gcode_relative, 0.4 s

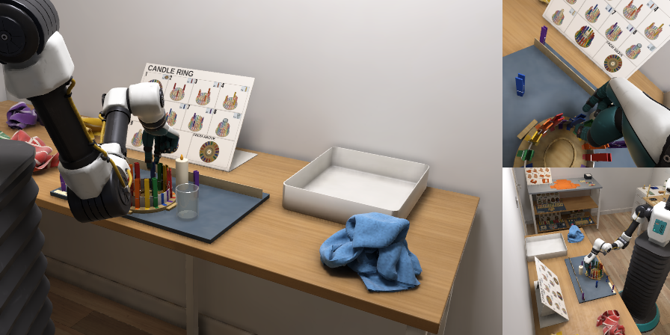R 492 -306 100, 2 12 -99, 96 -29 -1, 13, tips 15 27 124, 15 66 126, 7 43 72, -10 40 62, -22 39 56. Base. Camera -810 -501 586, 93 -4 -36, -3 -100 3

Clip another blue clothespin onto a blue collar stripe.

G91 G1 X19.2 Y37.0 Z28.6 A9.6 B-1.4 C3.5 S2.9
M100 (thumb) 0.6 8.2 -1.4
M100 (index) 1.2 -8.3 -2.0
M100 (middle) 0.1 0.3 -1.0
M100 (ring) 0.1 0.9 1.5
M100 (little) 0.8 -0.8 0.0
